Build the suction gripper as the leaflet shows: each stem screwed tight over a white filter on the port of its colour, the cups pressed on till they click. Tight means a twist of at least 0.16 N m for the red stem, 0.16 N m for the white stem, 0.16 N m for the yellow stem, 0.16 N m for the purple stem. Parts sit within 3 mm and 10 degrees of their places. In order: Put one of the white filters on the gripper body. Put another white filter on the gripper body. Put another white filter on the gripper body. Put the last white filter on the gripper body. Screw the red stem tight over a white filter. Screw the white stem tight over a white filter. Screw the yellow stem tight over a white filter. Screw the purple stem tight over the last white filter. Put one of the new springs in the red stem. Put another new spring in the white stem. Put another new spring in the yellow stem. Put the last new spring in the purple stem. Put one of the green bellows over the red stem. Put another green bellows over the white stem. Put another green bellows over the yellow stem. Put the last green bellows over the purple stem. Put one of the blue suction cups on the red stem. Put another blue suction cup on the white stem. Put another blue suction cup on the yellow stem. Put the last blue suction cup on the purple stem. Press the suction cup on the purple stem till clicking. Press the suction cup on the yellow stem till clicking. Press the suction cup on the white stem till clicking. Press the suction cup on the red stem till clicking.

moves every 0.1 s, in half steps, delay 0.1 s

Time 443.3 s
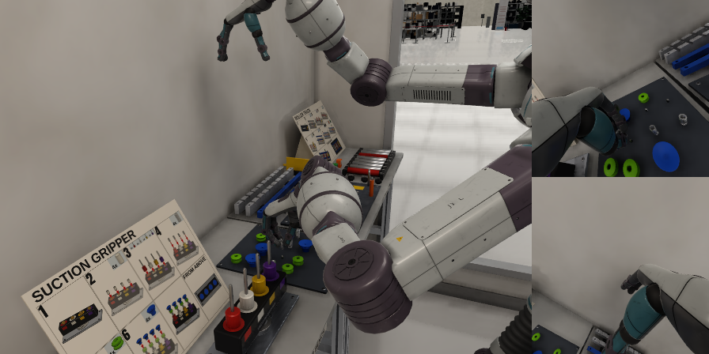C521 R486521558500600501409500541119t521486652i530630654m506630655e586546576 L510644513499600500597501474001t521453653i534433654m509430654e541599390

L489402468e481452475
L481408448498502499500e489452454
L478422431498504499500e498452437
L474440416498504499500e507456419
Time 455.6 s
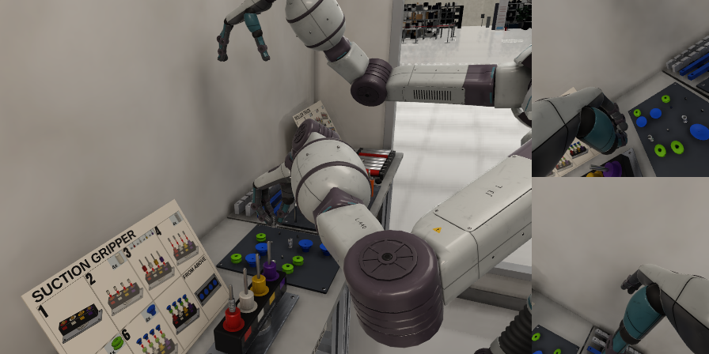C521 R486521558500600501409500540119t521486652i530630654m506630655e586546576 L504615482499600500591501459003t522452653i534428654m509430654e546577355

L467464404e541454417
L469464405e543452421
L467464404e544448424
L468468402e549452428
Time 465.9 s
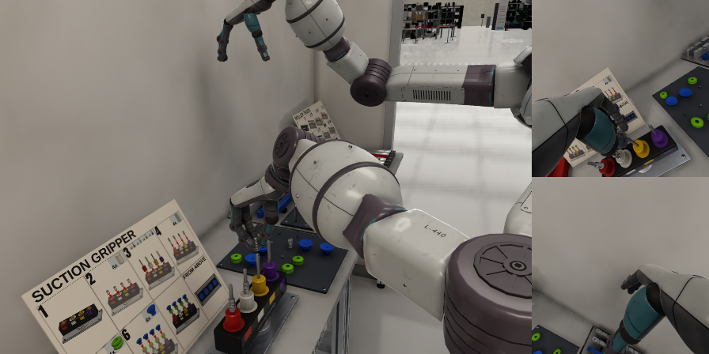C521 R486521558500600501409500541119t521486652i530630654m506630655e586546576 L495611449500600500591500458001t522454653i534430654m508434654e561565331

L502516501
L502520501
L500522500
L500534500
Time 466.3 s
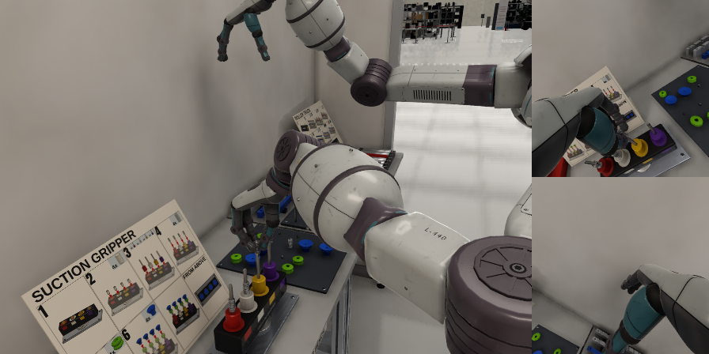C521 R486521558500600501409500541119t521486652i530630654m506630655e586546576 L495614450500600500591500458001t522454653i534430654m508434654e562566331

L502548501
L502556501
L500554500t500494498i499504499e503510499
L500542500t500495499i499503499m500502499
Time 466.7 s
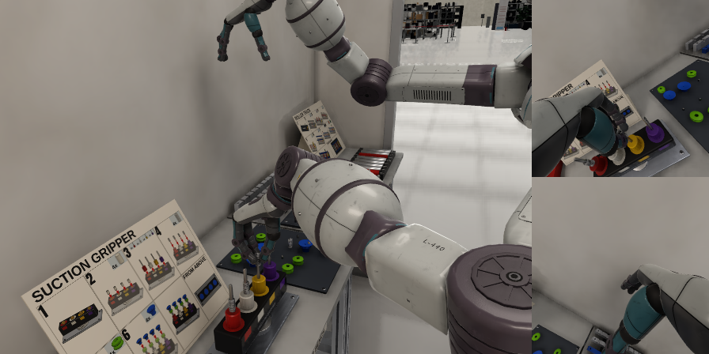C521 R486521557500600501409500540119t521486652i530630654m506630655e586546576 L495622449500600500591500458001t522454653i534430654m508434654e562569331

L500528500t500496499
L499512502t500499500i500501500m500501500
Lt500500499i500499500m500499500
hold
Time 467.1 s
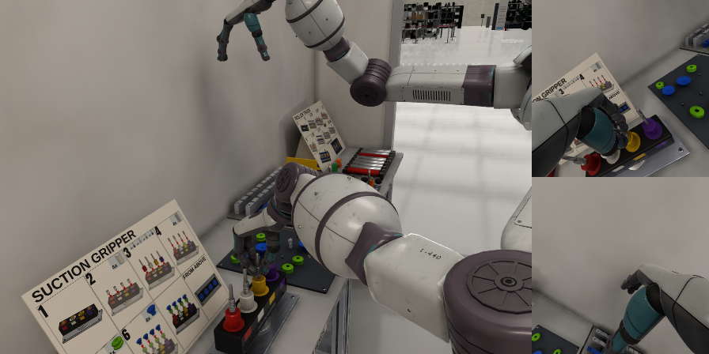C521 R486521558500600501409500541119t521486652i530630654m506630655e586546576 L495629450500600500591500458003t522455653i534430655m508434655e562570331

Lt500501500i500499500m500499500
Lt500501500i500499500m500498500
Lt500503500i500497500m500496500
Lt500506500i500492500m500489500
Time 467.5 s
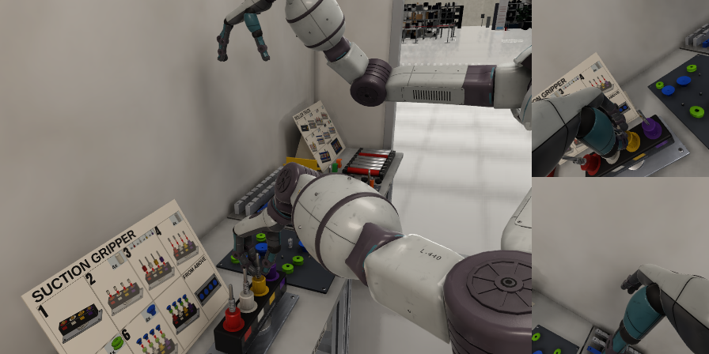C521 R486521557500600501409500541119t521486652i530630654m506630655e586546576 L495629450500600500591500458005t522456653i534428655m508433654e562570331

Lt500507501i499491500m500486500
Li500495500m501491500
Lt500502500i500499500m501497500
Li500501500
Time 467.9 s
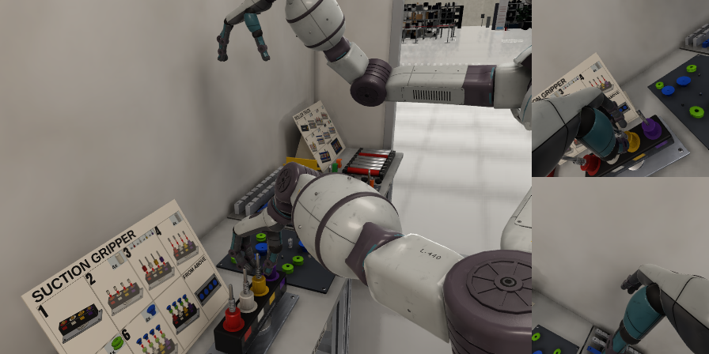C521 R486521558500600501409500541119t521486652i530630654m506630655e586546576 L495629450500600500591500458023t522463653i534420655m509420654e562570331

hold
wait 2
L501480498
L500458500
L501430503
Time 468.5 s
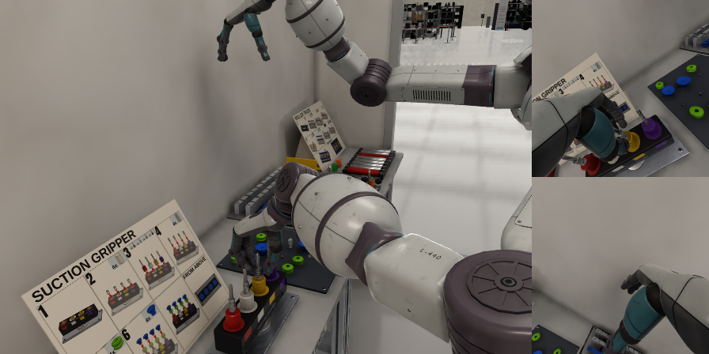C521 R486521558500600501409500541119t521486652i530630654m506630655e586547576 L495628450500600500591500458022t522463653i534421655m509420654e562570331

L504420511500502500500
L511436541500512500500
L520468577500524500500e463512544
L526500597500532500500
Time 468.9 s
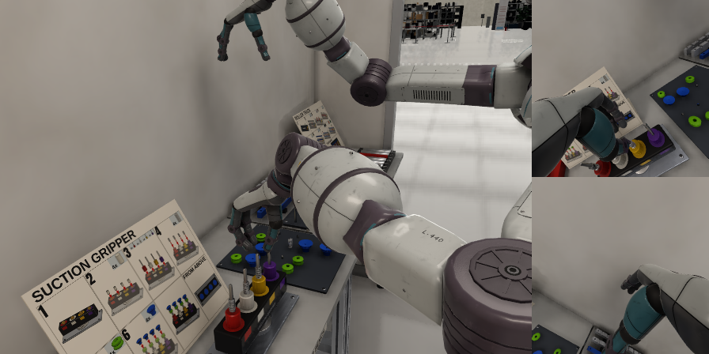C521 R486520557500600501409500541119t521486652i530630654m506630655e586546576 L496613453499600500589501455022t522463653i534421655m509420654e560567333

L526516602500532500500
L528530603501532498500
L528528603501534498500
L528524601500534500500
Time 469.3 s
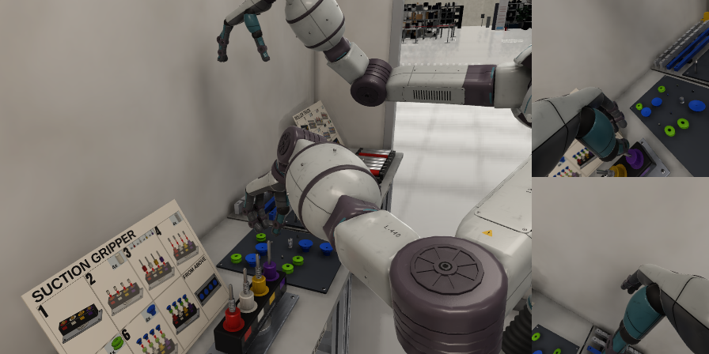C521 R486521558500600501409500541119t521486652i530630654m506630655e586546576 L502616477500600500575500434022t522463653i534421655m509420654e549577350

L530526602502532501500e464528574
L530528602502532501500
L528526603502532501500
L528526603502532501500
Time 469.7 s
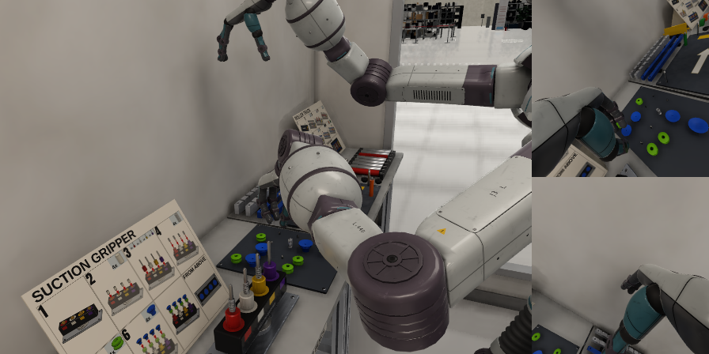C521 R486521557500600501409500541119t521486652i530630654m506630655e586547576 L508621495500600500559500419022t522463653i534421655m509420654e543581362

L528528601503534499500
L529532599501534498500
L526536593500530500500e483520581
L521554571502522501500e493522559
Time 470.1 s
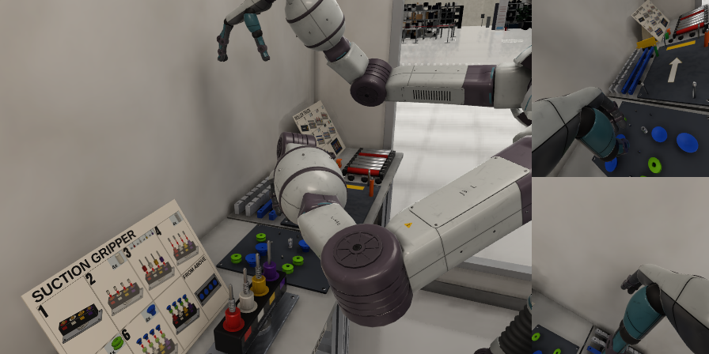C521 R486521558500600501409500541119t521486652i530630654m506630655e586546576 L514627517500600500538500407022t522463653i534421655m509420654e538587380

L512564544502512501500
L507562517502506501500
L501544503
L499524497
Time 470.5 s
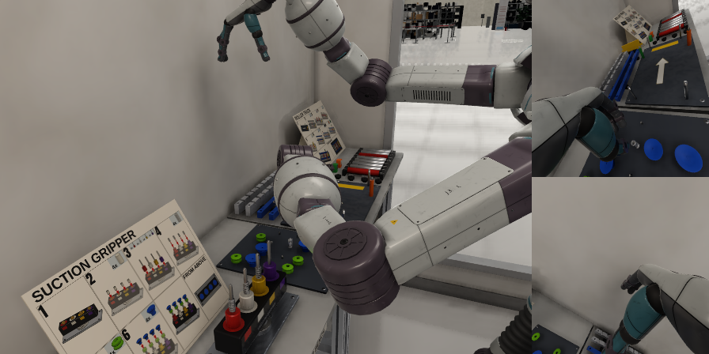C521 R486521558500600501409500541119t521486652i530630654m506630655e586547576 L517639528500600500527500404022t522463653i534421655m509420654e538593390

hold
L500500500
hold
L500504500
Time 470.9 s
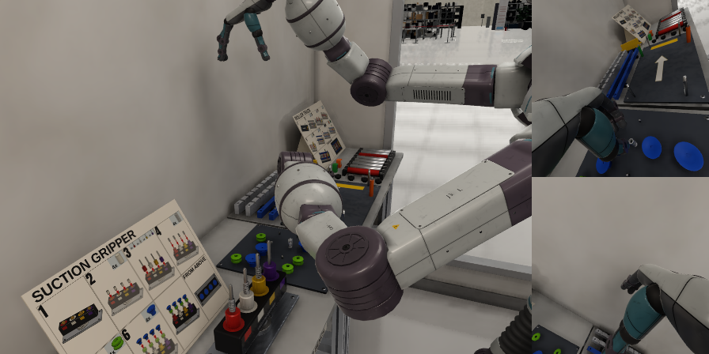C521 R486521557500600501409500540119t521486652i530630654m506630655e586546576 L517642528499600500527500404022t522463653i534421655m509420654e539594390

L500520500
L501538498
L503554499
L500558500
